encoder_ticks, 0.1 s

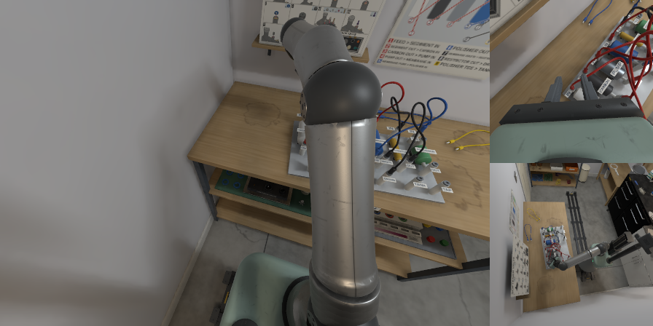R joints -32 35 -17 70 -31 60 76, 706 132 1045, 49 -45 -75, -68 -73 0, 36. Torso joints 419. Base. Camera 2 173 1422, 56 19 -80, 32 -95 0
1680,2449,1860,2839,1690,2727,2908,36,419,0,0,2048

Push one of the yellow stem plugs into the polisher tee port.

1769,2421,1912,2817,1747,2702,2744,36,419,0,0,2048
